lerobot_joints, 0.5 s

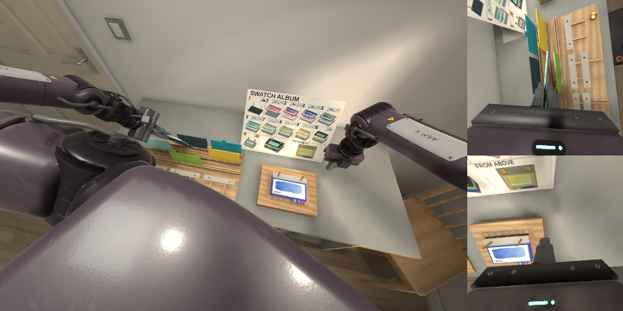R joints 92 1 -126 53 -61 22 120, 595 -58 153, 1 0 -100, 45 -89 0, 0. L joints 42 131 -89 121 -17 21 12, 265 507 237, 44 -21 -88, -89 -24 -39, 5. Torso joints 857. Base. Head 39 58. Camera 109 46 753, 41 33 -85, 62 -78 0
{"right_j1.pos": 91.6, "right_j2.pos": 1.1, "right_j3.pos": -126.1, "right_j4.pos": 52.6, "right_j5.pos": -60.5, "right_j6.pos": 21.8, "right_j7.pos": 120.4, "right_grip.pos": 0, "left_j1.pos": 41.9, "left_j2.pos": 130.6, "left_j3.pos": -89.0, "left_j4.pos": 120.6, "left_j5.pos": -16.8, "left_j6.pos": 21.5, "left_j7.pos": 12.2, "left_grip.pos": 5, "t1.pos": 856.9, "forward.pos": 0.0, "left.pos": 0.0, "turn_left.pos": 0.0, "pan.pos": 38.6, "tilt.pos": 58.1}

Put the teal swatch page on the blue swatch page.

{"right_j1.pos": 91.6, "right_j2.pos": 1.1, "right_j3.pos": -126.1, "right_j4.pos": 52.7, "right_j5.pos": -60.5, "right_j6.pos": 21.8, "right_j7.pos": 120.4, "right_grip.pos": 0, "left_j1.pos": 46.1, "left_j2.pos": 121.7, "left_j3.pos": -100.4, "left_j4.pos": 132.3, "left_j5.pos": 3.0, "left_j6.pos": 3.3, "left_j7.pos": 0.5, "left_grip.pos": 0, "t1.pos": 856.9, "forward.pos": -0.1, "left.pos": 0.0, "turn_left.pos": 0.0, "pan.pos": 38.6, "tilt.pos": 58.1}
